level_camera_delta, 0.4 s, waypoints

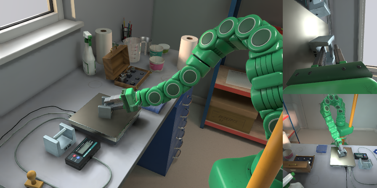R -104 672 890, -94 33 9, -32 -95 3, 29. Camera 783, 3 57 82, 100 -6 0

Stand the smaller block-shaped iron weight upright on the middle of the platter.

R530459498499500490500
